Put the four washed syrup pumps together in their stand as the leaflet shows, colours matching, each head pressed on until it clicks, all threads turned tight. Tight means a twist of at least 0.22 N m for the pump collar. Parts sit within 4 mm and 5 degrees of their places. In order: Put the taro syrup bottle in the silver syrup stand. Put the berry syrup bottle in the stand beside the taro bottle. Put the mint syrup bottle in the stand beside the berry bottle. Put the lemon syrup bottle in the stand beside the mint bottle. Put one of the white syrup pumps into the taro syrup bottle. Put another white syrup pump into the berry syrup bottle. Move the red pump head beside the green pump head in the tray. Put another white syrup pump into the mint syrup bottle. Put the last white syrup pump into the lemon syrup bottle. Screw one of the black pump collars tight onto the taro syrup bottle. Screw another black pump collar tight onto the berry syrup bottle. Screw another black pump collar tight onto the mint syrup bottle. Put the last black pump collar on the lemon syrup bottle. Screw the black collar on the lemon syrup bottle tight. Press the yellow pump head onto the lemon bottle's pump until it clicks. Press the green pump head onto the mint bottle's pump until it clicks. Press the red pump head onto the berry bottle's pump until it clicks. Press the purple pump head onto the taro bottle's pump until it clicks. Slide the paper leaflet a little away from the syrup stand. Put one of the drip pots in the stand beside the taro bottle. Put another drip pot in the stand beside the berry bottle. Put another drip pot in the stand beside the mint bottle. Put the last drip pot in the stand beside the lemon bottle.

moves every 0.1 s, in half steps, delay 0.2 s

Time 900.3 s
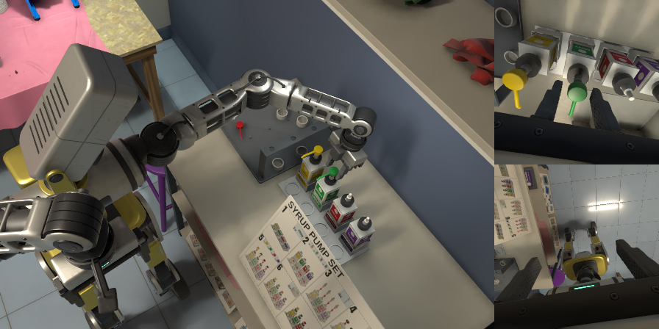C558 R452683306500600500421500438110e385653311 L575777419485598492546500411042e515722447

L473466535505478498500
L453474552511466497500
L434488572513456496500e428478569
L420502580516448495500e414476570
L416516585518442496500e406476564
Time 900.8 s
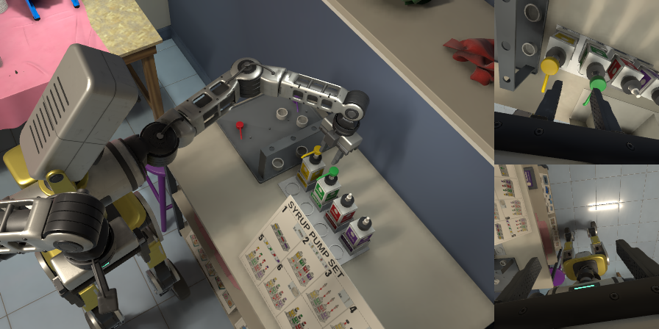C558 R452682306500600500421500438110e385653311 L568769428488599496563504422042e509718454

L416528585520442497500e411476551
L418540584520442497500e416482540
L421548583520442497500
L424554582520442497500
L425556580520442497500
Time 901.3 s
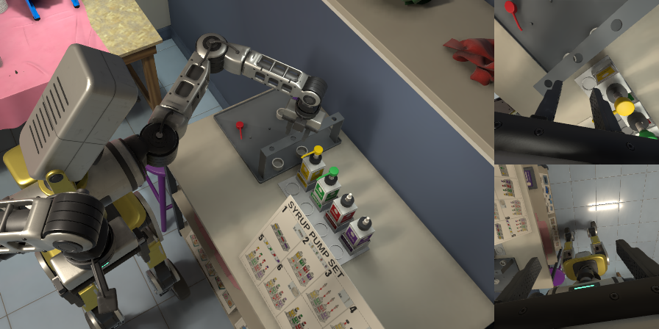C558 R452683306500600500421500438110e385653311 L546776451492599508593510466042e485712469

L426558579518442496500e443496514
L426560579520442497500
L427564577520444497500
L427564575520446497500
L436560568517450498500
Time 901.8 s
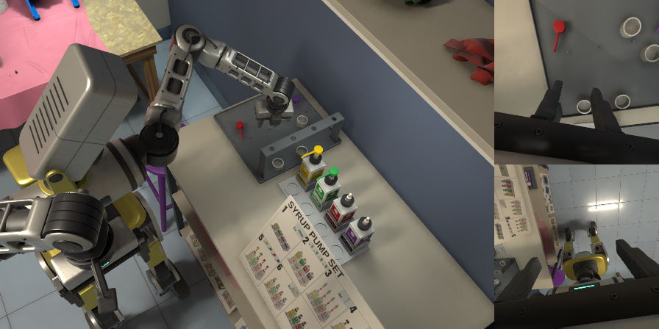C558 R452682306500600500421500438110e385653311 L525792472487597520597508521042e469710474

L443554558515458497500e496496500
L456546545511468497500e512482495
L469538534507478499500e519482494
L481532519504490500500
L489528512
